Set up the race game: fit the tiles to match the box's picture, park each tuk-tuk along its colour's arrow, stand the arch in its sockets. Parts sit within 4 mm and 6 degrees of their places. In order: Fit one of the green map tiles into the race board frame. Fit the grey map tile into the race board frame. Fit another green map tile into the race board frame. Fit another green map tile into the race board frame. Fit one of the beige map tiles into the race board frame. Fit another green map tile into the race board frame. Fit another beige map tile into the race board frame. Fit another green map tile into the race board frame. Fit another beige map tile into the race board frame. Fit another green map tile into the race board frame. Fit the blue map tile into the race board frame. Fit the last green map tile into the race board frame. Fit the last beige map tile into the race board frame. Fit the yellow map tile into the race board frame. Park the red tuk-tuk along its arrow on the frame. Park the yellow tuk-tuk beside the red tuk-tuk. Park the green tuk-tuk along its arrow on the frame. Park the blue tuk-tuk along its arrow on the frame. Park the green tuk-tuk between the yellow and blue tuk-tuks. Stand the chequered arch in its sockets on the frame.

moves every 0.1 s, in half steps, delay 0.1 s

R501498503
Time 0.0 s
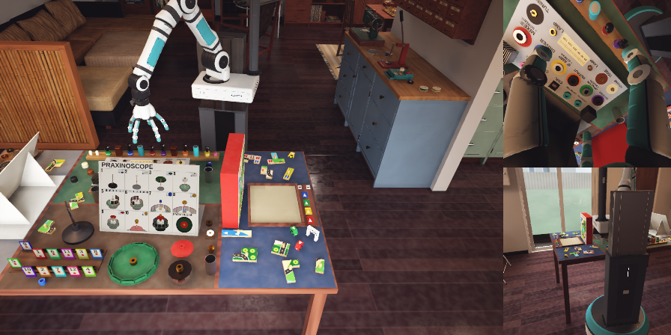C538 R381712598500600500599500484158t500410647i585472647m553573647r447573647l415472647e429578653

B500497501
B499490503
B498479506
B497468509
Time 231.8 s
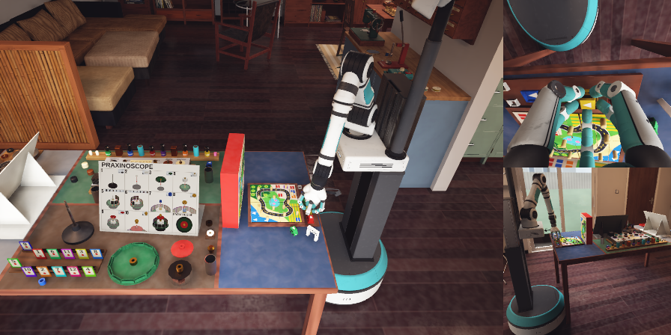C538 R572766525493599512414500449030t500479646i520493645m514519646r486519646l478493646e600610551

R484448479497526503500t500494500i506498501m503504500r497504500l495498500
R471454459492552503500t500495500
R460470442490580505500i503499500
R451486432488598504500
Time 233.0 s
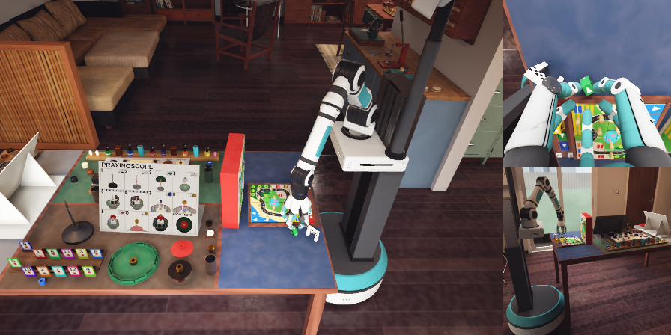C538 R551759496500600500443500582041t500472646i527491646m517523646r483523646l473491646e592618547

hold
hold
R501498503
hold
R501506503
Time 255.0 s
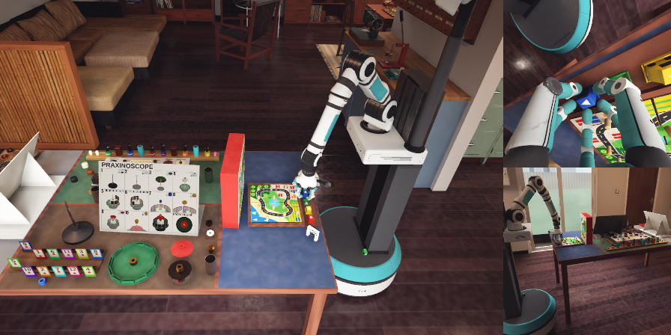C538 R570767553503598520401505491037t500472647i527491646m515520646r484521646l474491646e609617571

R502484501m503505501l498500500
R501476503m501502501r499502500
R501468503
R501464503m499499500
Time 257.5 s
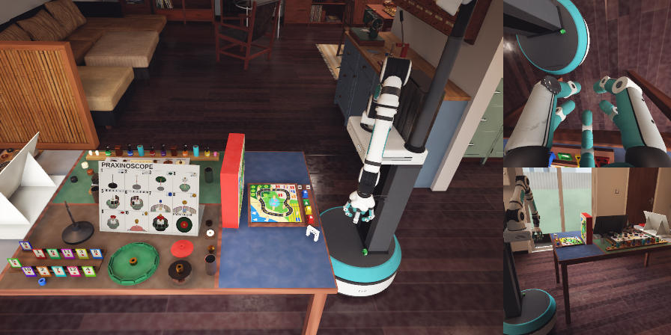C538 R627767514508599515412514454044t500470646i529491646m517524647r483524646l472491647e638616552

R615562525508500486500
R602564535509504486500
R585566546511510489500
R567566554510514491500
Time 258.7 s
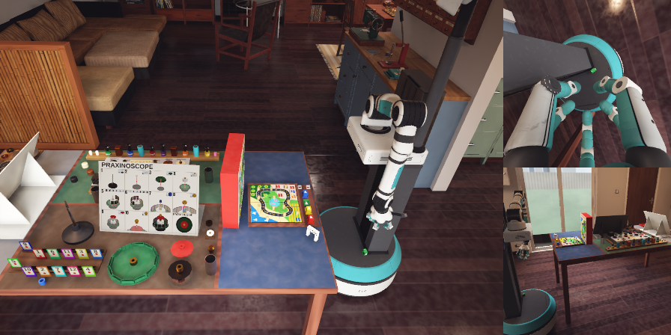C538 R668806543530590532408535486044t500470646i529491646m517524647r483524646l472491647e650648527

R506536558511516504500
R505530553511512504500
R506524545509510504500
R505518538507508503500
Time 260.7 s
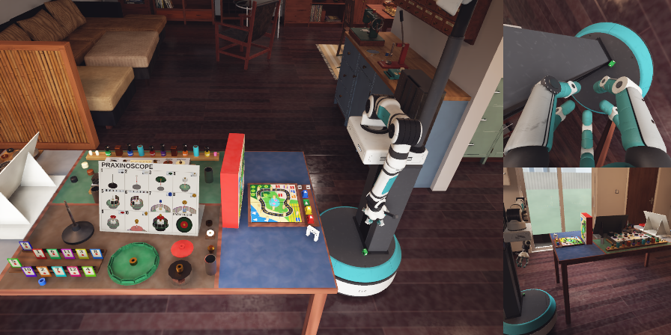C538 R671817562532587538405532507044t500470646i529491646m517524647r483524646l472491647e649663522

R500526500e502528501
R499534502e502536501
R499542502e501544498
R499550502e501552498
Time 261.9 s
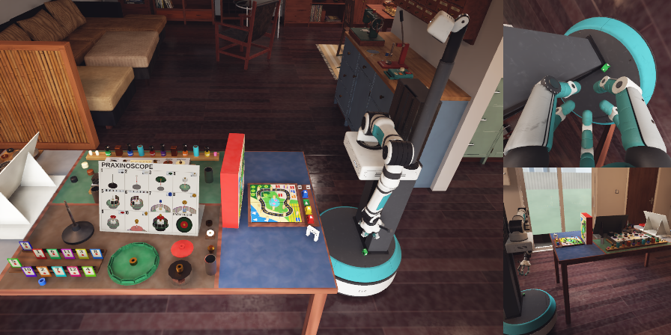C538 R671843562532587538405532507044t500470646i529491646m517524647r483524646l472491647e649688522

R499542502e500544500
R499542502e502544501
R500544500e503546499
R500538500e503540499
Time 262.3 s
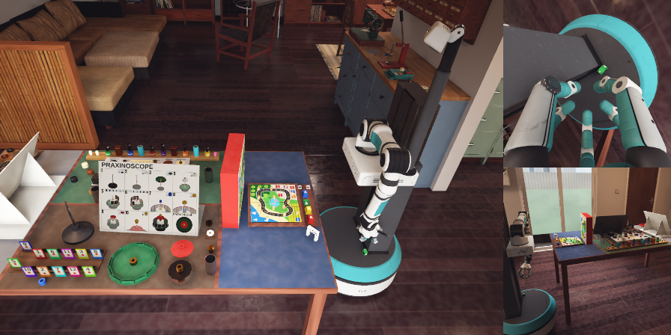C538 R670852562532587538405532507044t500470646i529491646m517524647r483524646l472491647e649697522

R501532503e502534501
R501538503e502538501
R499542502e502544501
R500544500e500544500
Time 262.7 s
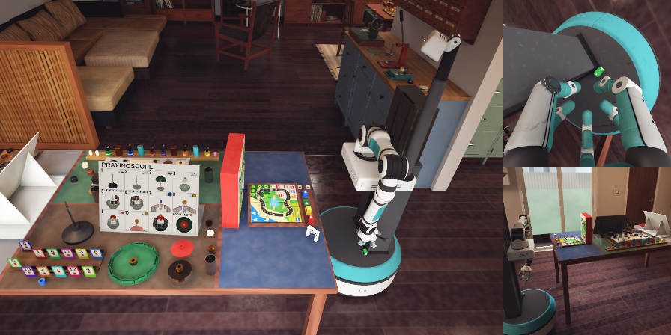C538 R671860562532587538405532506044t500470646i529491646m517524647r483524646l472491647e649706522

R500544500e500546500
R499546502e501548498
R499536502e500538500
R500536500e502538501
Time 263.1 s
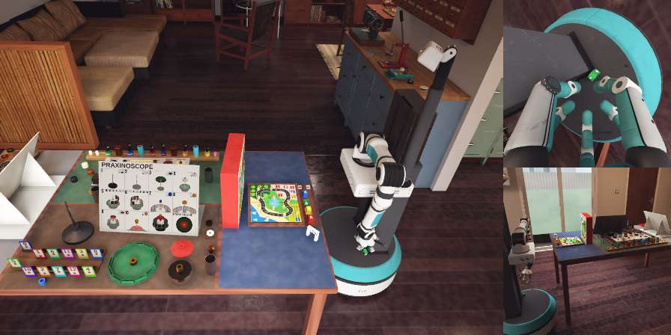C538 R671870562532587538405532507044t500470646i529491646m517524647r483524646l472491647e649715522

R500538500e502540501
R501534503e502536501
R499524502e501524503
R499514502
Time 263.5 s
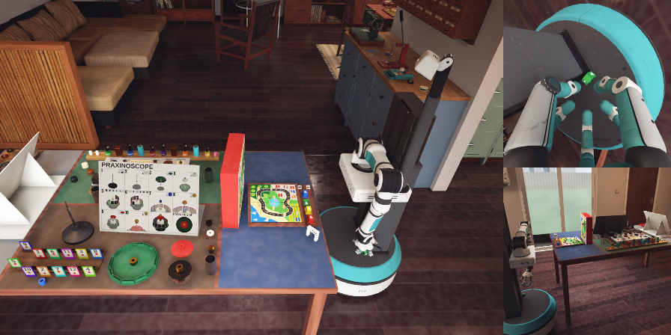C538 R671878562532587538405532507044t500470646i529491646m517524647r483524646l472491647e649723522

hold
hold
hold
hold
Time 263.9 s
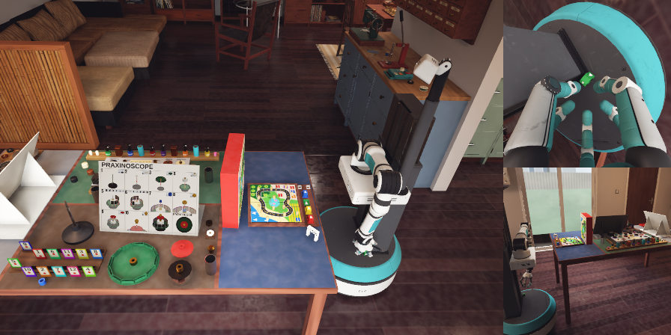C538 R670880562532587538405532507044t500470646i529491646m517524647r483524646l472491647e649725523

R502502501497500501500t500499500i501500500m501501499r499501500l499499500
R504502501497500503500t500496500i504499500m503504499r497504500l496498500
R507506505494500504500t500492500i507498500m505506500r495506500l492497500
R506512507489500506500t500491500i508497500m505507500r495507500l491497500
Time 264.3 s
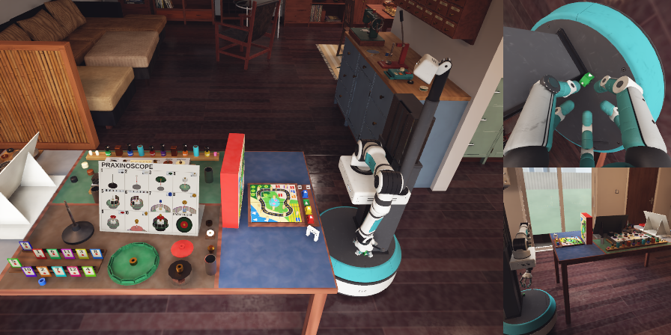C538 R671880562531588537405531506049t500468646i531490646m519526646r481526646l470490647e650725522

R505514510488500508500
R505512510488500508500m502503500
R506512511488500508500l499500500
R506514511488500508500
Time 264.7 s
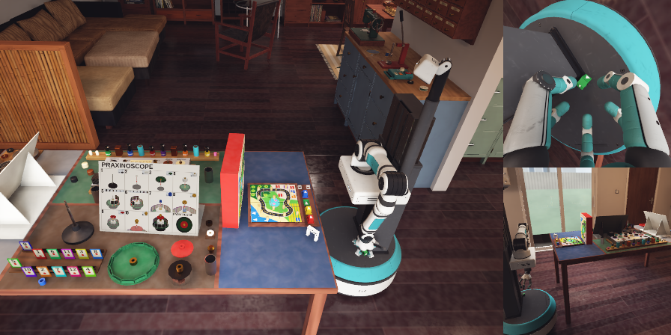C538 R672883563526592530403526504063t500460646i537488646m523532646r477532646l462487647e655726522

R506514511488500508500
R505512510488500508500
R505514510488500510500
R506516513487500512500
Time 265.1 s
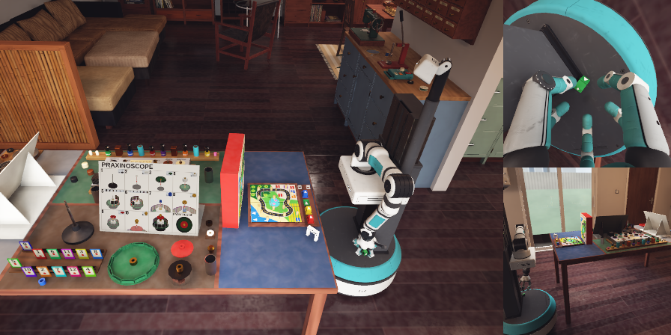C538 R673886565520596522402520502064t500460646i538488646m523532646r477532646l462488647e662729521

R508518514485500511500
R507516509486500509500
R503512508488500508500
R502508505493500506500
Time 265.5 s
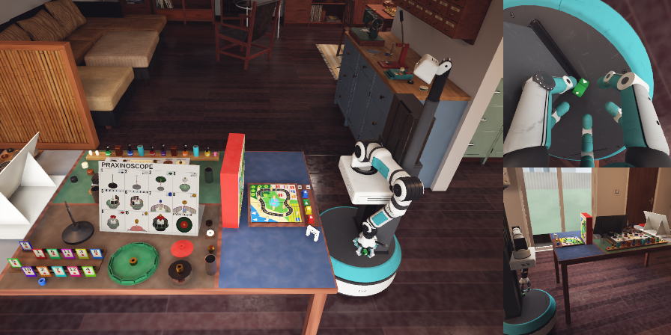C538 R675890567512598513401512500064t500460646i538488646m523532646r477532646l462488647e673733522

R500504504497500503500
hold
R499500502
hold
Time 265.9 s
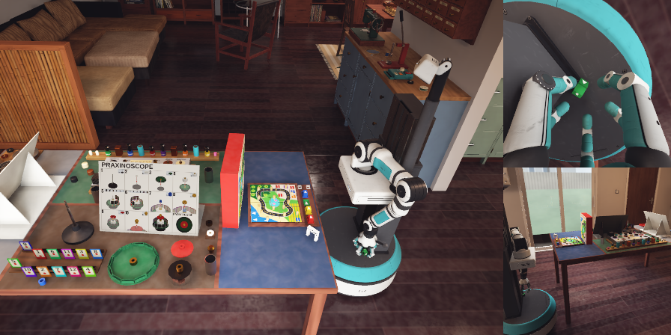C538 R675891568510599511400510500064t500460646i538488646m523532646r477532646l462488647e677735523

hold
R501508503498502499500
R501518503496502499500
R502524505
R502528505
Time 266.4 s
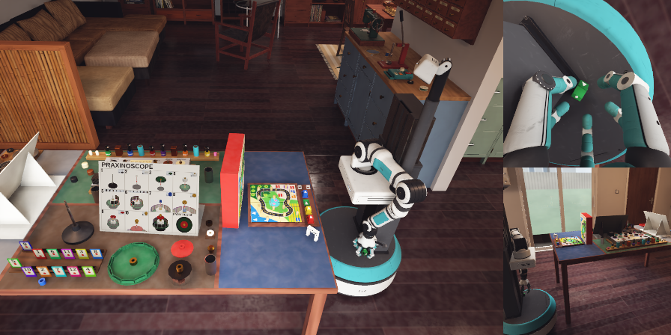C538 R675893568510599509401510501064t500460646i538488646m523532646r477532646l462488647e678737523

R503526503
R501520503
R502512501
R499506502t500501500i499501500m499499500r501499500l502501500
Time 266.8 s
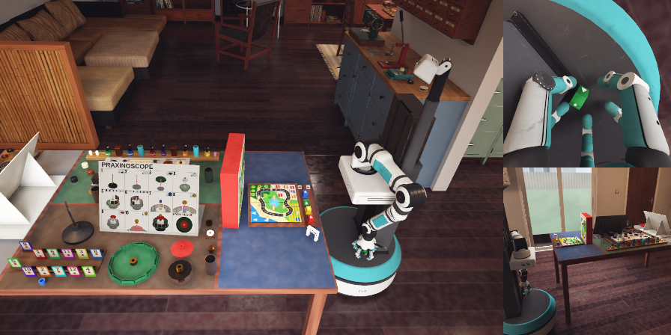C538 R676898569510599509401510501064t500460646i538488646m523532646r477532646l462488647e679743523

hold
Rt500505499i494502499m496495499r504495499l507502499
Rt500502500i498500500m499498500r501498500l502501500
Rt500504500i496501500m498497500r502497500l504501500
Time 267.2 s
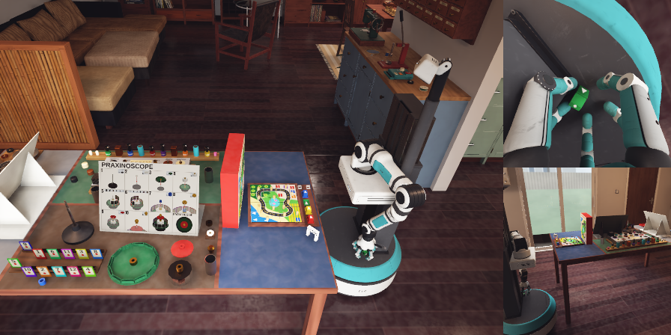C538 R675899569510599509401510501058t500463646i535489646m521529646r479530646l466489646e679744523

Rt500504501i497501501m498497501r502497501l504501501
Rl504501500
R500500500t500505500i496501500m497497500r503496500l505502500
Rt500506500i495502500m497496500r503495500l505502500
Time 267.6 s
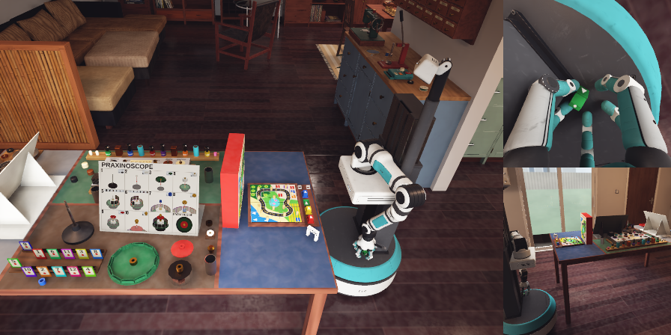C538 R676899569510599509401510501050t500467647i532490647m519527647r481527647l470490647e679744523

Rt500506500i495502500m497496500r503495500l505502500
R497502501t500505500i495502500m497496500r503496500l505502500
Rt500505500i495502500m497496500r503496500l505502500
Rt500505500i495502500m497496500r503496500l505502500
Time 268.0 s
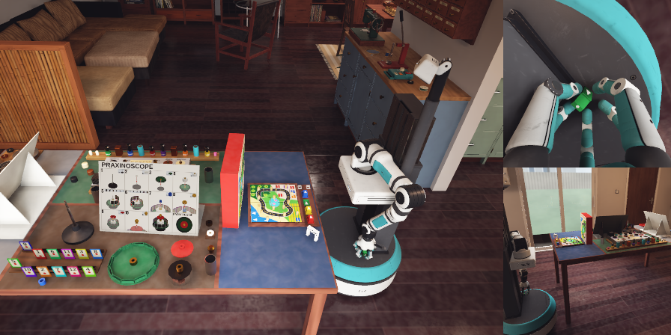C538 R675899569510599509401510501038t500474647i526492647m516522647r484521647l475492647e679744523

Rt500505500i495502500m497496500r503496500l506501500
Rt500505500i495501500m497495500r504495500l506501500
R500500500t500505500i495501500m497495500r504495500l506502500
Rt500506500i495501500m497495500r504495500l506502500
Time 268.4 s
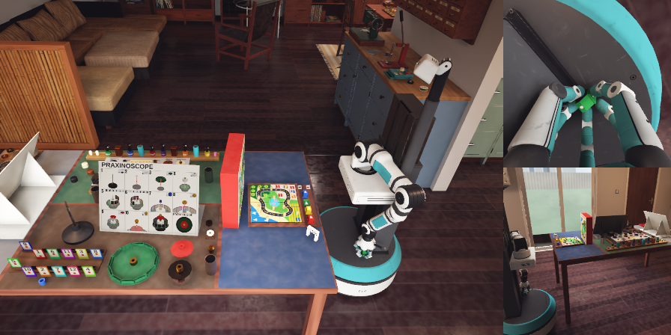C538 R675899569510599509401510501025t500480647i521494647m513517647r488517647l481494647e678745523

Rt500500499i499500500m496495500r504495500l501500499
Rt500503498i495501498m498497498r502496498l505501497
Rt500507496i490503495m496494495r504493495l510503494
Rt500512495i485505492m494490493r507489492l516505492
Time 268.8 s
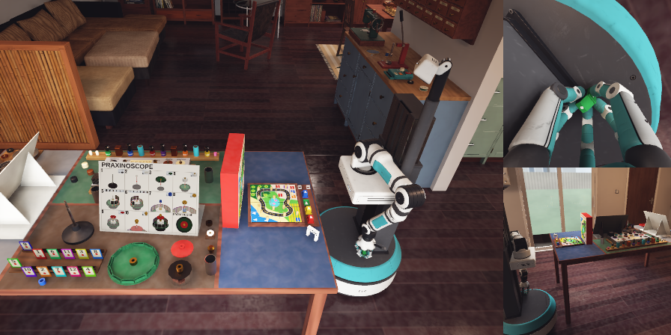C538 R675900569510599509401510501020t500481647i520494648m510514647r491514648l482494647e679745523

Rt500514492i480506488m491486490r509485489l520506488
R498496499m492486491
R498492499t500513493m494486492
R497486497501500498500r506485491l520504489
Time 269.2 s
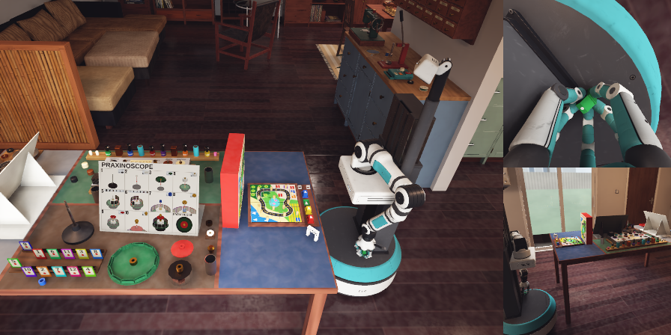C538 R675899569510599509401510501016t500483646i519495647m508513645r493514646l484496647e678745523

R496480494503500497500
R494472489507500494500
R492466486509500493500i480505488m496486492r505484491
R490462481511500489500
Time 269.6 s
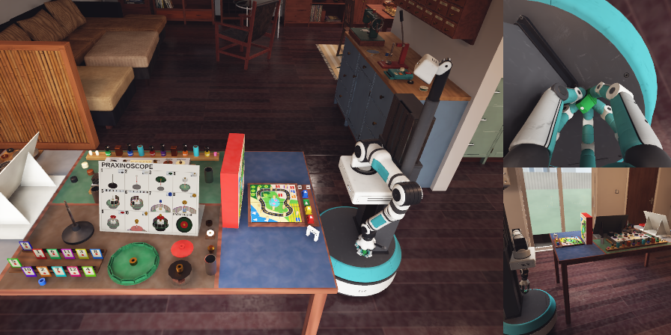C538 R674894567513598512401513501016t500483646i519495647m508513645r493513646l484495647e673740522

R489462479513500488500
R488466480512500490500
R489474483512500492500m497486493r504484492
R491478486509500493500
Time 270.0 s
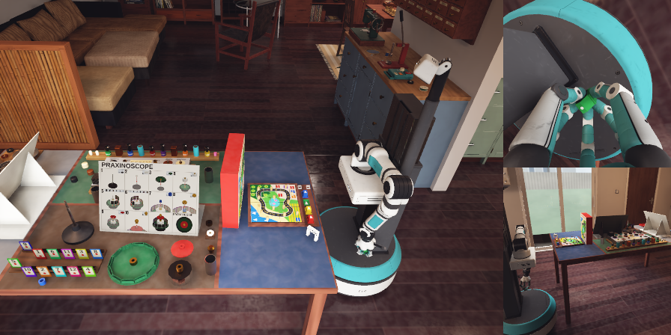C538 R672887563521596521402521502016t500482647i519494647m508513645r492513646l484495647e661730521

R492478486509498493500
R492478486509498493500
R492478486509500493500
R492478488511500494500t500514492i480505488m498486493r503484491
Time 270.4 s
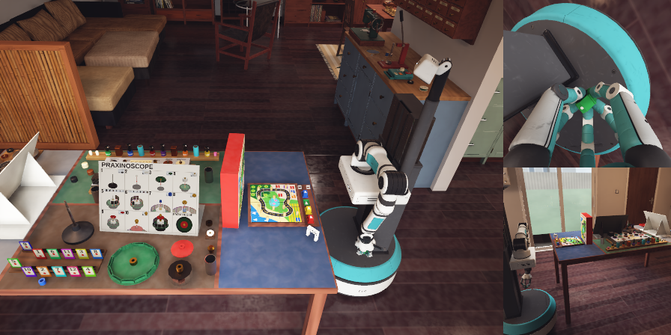C538 R671882560526593527403526503016t500482647i519494647m508513645r492513646l484495647e654725522

R492478486511500494500
R491478486511500494500
R491478486511500494500m499487494r502484492
R492480488511498494500
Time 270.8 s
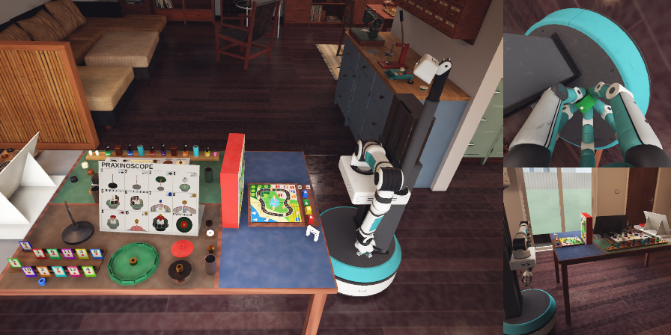C538 R669878557530589534405530506016t500482647i519494647m508513645r492513646l484495647e649721523

R494484493
R496490494503500497500
R499496497503500499500
Rm500487494r501484492
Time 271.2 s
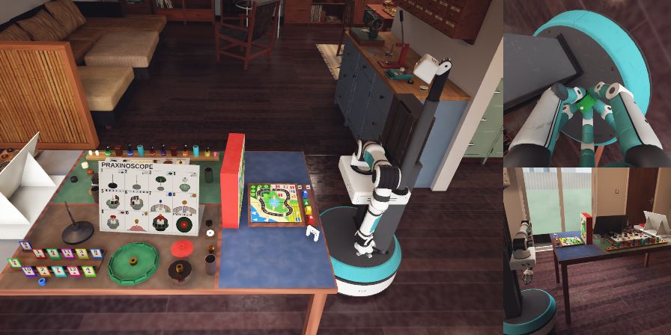C538 R668875555533586538406533507016t500482647i519494647m508513645r492513646l484495647e646719524

hold
hold
R499498502
R499492502i479505488m501487495r500484493l520505488
R500484500e500484500
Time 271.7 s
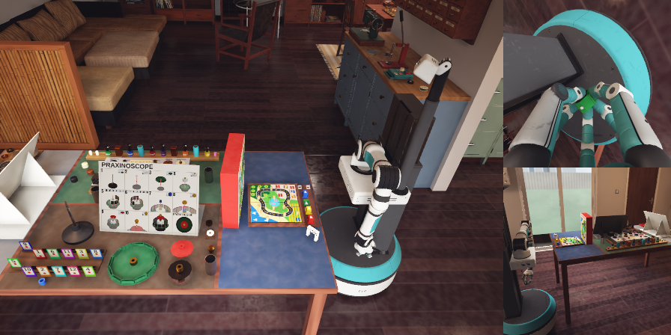C538 R668875555532586539406532507016t500482647i519494647m508513645r492513646l484495647e646719524

R500474500e501476498
R502464501e501466498
R501458503e500458500
R499450502e501450503
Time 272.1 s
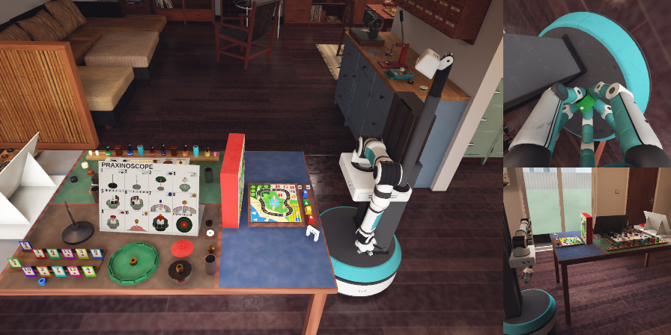C538 R668869555532586539406532507016t500482647i519494647m509513646r492513646l484495647e646714524

R499450502e501452503
R500456500e500458500
R500456500e500458500
R500458500e500460500
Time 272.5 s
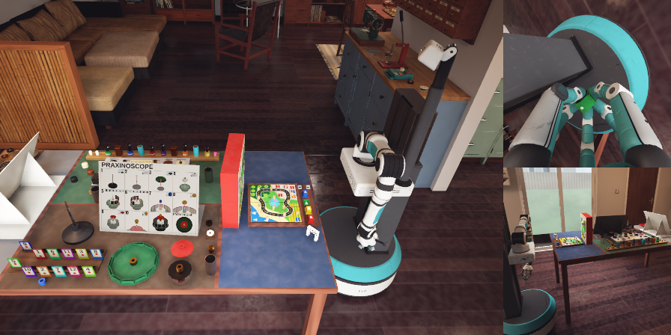C538 R668859555532586539406532507016t500482647i519494647m509513646r492513646l484495647e647704525

R499458502t500515492r500484493l521504488e500460500
R501460503e501462498
R499458502e501460498
R500456500e500458500
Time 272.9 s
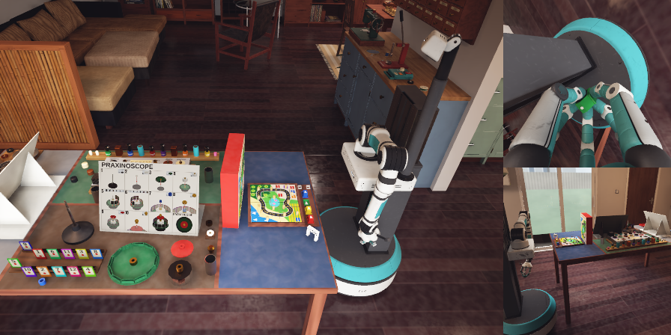C538 R668850555532586539406532507016t500482647i519494647m509513646r492513646l484495647e646695525

R500456500e500458500
R501456503i479504488m502488495r500485493e502458501
R501462503e501462498
R499460502e501462498
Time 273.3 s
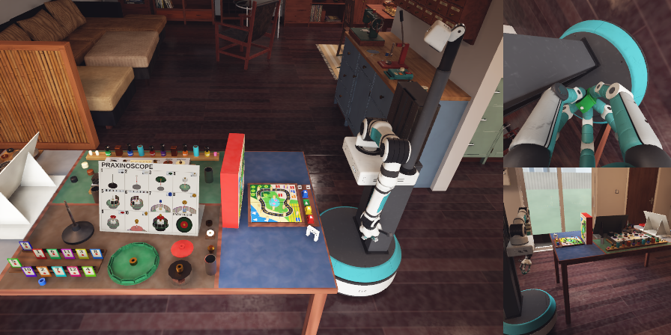C538 R668841555532586539406532507016t500482647i519494647m509513646r492513646l484495647e647686525

R500452500e500454500
R500452500e500454500
R499456502e500458500
R499458502e500460500
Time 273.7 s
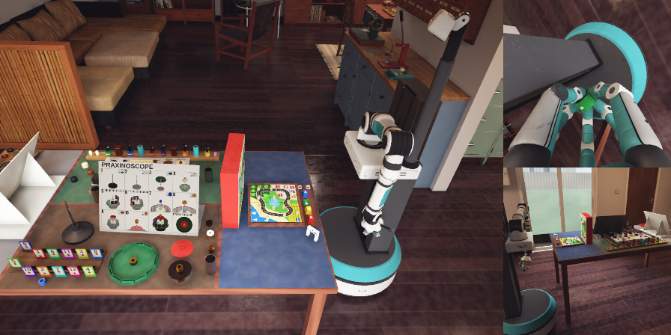C538 R668831555532586539406532507016t500482647i519494647m509513646r492513646l484495647e647677525

R499460502e500460500
R502460501e501462498
R501456503i478504487r499485493l521503488e501458498
R499454502e500456500
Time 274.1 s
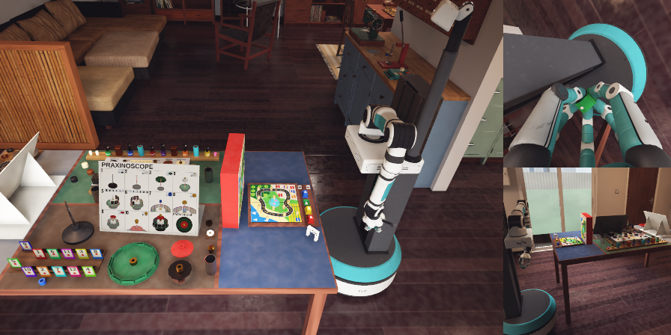C538 R668823555532586539406532507016t500482647i519494647m509513646r492513646l484495647e647668525

R499458502e500460500
R500464500e501466498
R500470500e501472496
R499480502e500480496
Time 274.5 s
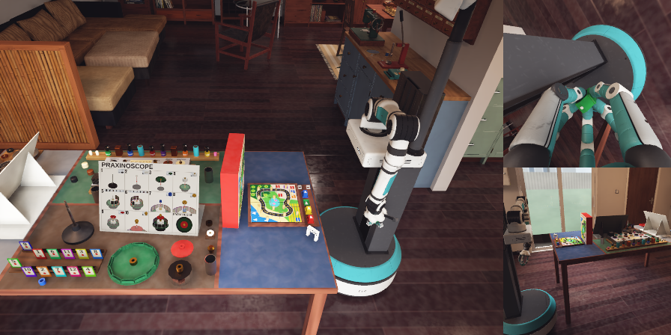C538 R668814555532586539406532507016t500482647i519494647m509513645r492513646l484494647e647659525

R499490502
hold
hold
R501496503
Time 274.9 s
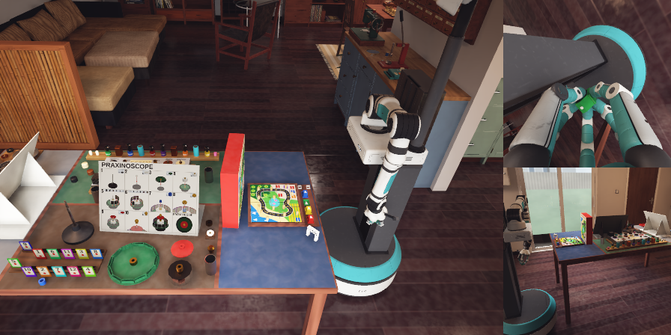C538 R668813555532586539406532507016t500482647i519494647m509513645r492513646l484494647e646657524

hold
hold
R500496496498500499500
R498492489496498499500t500515491i478503487m502489496r499486494l521502488
R496484477494494498500
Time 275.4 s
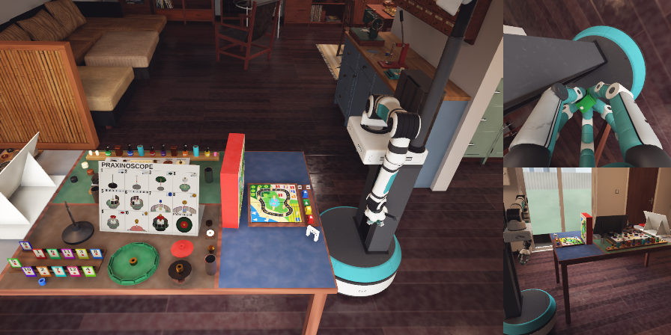C538 R668812554533587538406533506016t500482647i519494647m509513645r492513646l484494647e646657524

R496476466492492499500
R494468455490490498500
R493462446489486496500
R490454436486484497500
